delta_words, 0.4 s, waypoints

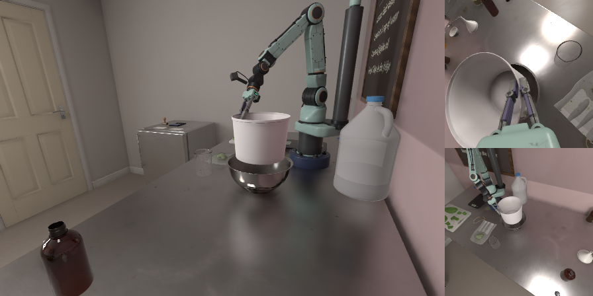R 64 111 726, -39 79 -47, -58 18 79, 4. Camera 350, -1 29 96, 100 3 0

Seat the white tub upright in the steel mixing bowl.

R left 2 down 26 tipaway 0 close 4
